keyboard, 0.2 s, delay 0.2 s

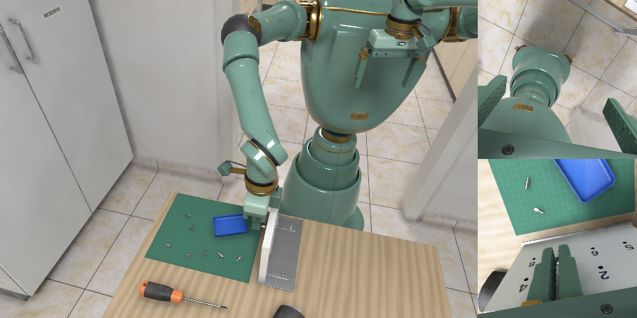R 51 615 442, -1 100 -4, 24 4 97, 6. L 353 395 700, 0 100 0, -100 0 -1, 110. Camera 1559, 1 68 73, 100 -1 0

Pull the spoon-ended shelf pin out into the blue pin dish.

R> x6
